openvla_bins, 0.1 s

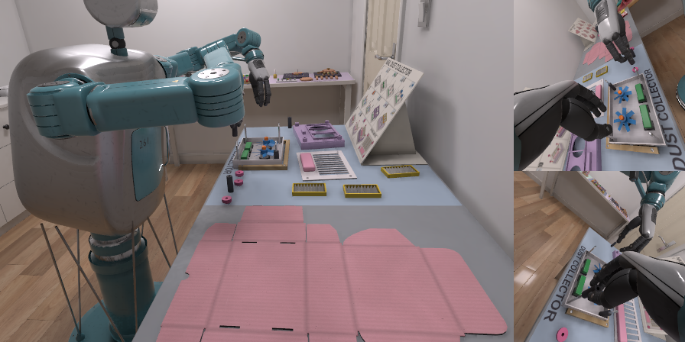R -66 -145 1056, 6 92 38, 35 -38 86, 8, tips 15 33 125, 24 56 126, 6 56 126. L 12 -238 1210, 6 92 38, -41 -33 85, 26, tips 15 -26 125, 23 -67 126, 6 -68 126. Base. Camera 418, -6 -92 -39

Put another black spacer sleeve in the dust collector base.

129 130 129 128 128 128 0 128 128 128 128 128 128 128 128 128 128 128 128 128 128 128 70 128 128 128 128 128 128 128 128 128 128 128 128
